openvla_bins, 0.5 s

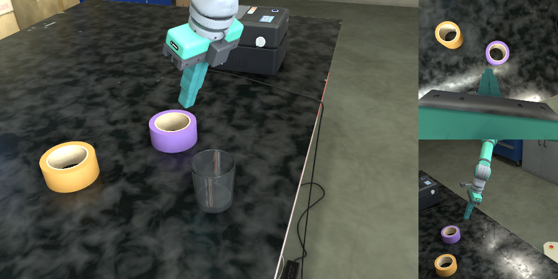R -42 -77 725, -24 60 76, 72 -41 56, 0. Camera 515, -3 -82 -58

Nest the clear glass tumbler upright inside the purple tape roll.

149 161 96 122 130 122 218
